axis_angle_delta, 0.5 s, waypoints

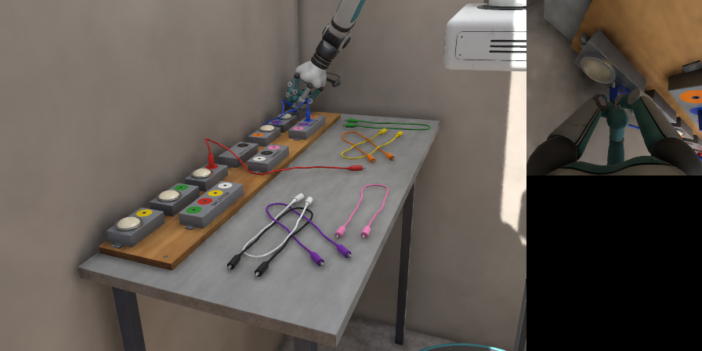R 677 -400 64, 53 10 -84, 9 98 17, 26, tips 0 21 114, -6 6 129, 12 16 147, 15 -17 85, -19 -7 147. Base. Camera 78 1074 473, 41 -83 -38, -91 -42 -5

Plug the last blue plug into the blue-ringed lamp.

position: 0.0 0.0 0.0; gripper: 0.6; thumb: 0.0 0.4 -0.4; index: -0.9 -0.1 -0.9; middle: -1.5 -1.9 -1.4; ring: -0.3 0.0 0.8; little: 2.3 0.9 -1.4
base: 0.0 0.0 0.0
